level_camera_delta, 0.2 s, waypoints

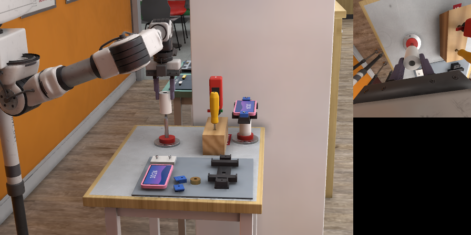R -56 495 1798, 1 100 1, 99 -1 -16, 39. Base. Camera 665, -1 30 95, 100 3 0

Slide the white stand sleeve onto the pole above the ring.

R500521500500500500461 B500500500
